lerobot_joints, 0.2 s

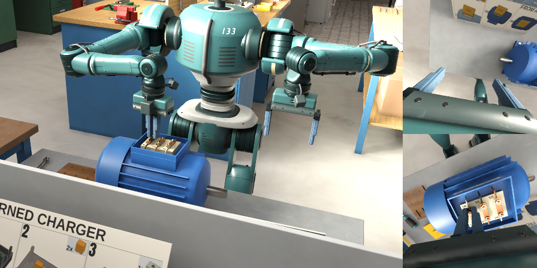R joints 77 30 -78 112 -98 99 88, 391 -77 256, 0 0 -100, 13 99 0, 9. L joints 108 73 -99 119 -81 94 -134, 378 316 325, 0 -1 -100, 0 -100 1, 110. Torso joints 460. Base. Camera 1507 409 850, -86 -26 -44, -31 95 5
{"right_j1.pos": 77.4, "right_j2.pos": 29.8, "right_j3.pos": -77.8, "right_j4.pos": 112.2, "right_j5.pos": -97.9, "right_j6.pos": 99.3, "right_j7.pos": 87.8, "right_grip.pos": 8, "left_j1.pos": 107.9, "left_j2.pos": 72.7, "left_j3.pos": -98.9, "left_j4.pos": 118.8, "left_j5.pos": -81.1, "left_j6.pos": 94.3, "left_j7.pos": -133.9, "left_grip.pos": 100, "t1.pos": 459.5, "forward.pos": 0.0, "left.pos": 0.0, "turn_left.pos": 0.0}

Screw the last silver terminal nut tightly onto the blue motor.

{"right_j1.pos": 76.1, "right_j2.pos": 29.6, "right_j3.pos": -76.4, "right_j4.pos": 112.3, "right_j5.pos": -98.7, "right_j6.pos": 100.4, "right_j7.pos": 116.7, "right_grip.pos": 0, "left_j1.pos": 107.9, "left_j2.pos": 72.7, "left_j3.pos": -98.9, "left_j4.pos": 118.9, "left_j5.pos": -81.1, "left_j6.pos": 94.3, "left_j7.pos": -133.9, "left_grip.pos": 100, "t1.pos": 459.6, "forward.pos": -0.1, "left.pos": -0.1, "turn_left.pos": 0.0}
